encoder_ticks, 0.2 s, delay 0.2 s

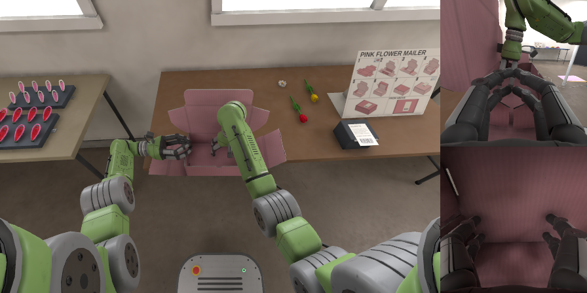R joints -20 5 48 54 41 -124 -28, 560 -36 779, 14 1 -99, 0 100 1, 110, tips 18 -63 146, 18 63 147, -18 62 147, -18 -62 147. L joints 22 13 48 7 137 -139 31, 528 125 856, 5 -100 3, -100 -5 2, 0, tips 18 6 147, 18 -8 148, -18 -11 147, -18 5 147. Torso joints 626. Base. Head 0 55. Camera 102 1 1462, 57 0 -82, 0 -100 0
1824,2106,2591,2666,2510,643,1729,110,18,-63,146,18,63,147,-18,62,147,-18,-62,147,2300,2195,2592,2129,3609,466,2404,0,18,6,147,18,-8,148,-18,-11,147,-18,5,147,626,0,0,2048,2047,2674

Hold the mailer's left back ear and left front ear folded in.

1815,2051,2628,2720,2500,636,1738,93,18,-53,148,18,51,149,-18,52,149,-18,-52,149,2300,2193,2592,2128,3611,465,2403,0,18,0,145,18,1,145,-18,-3,144,-18,-1,145,626,0,0,2048,2047,2674
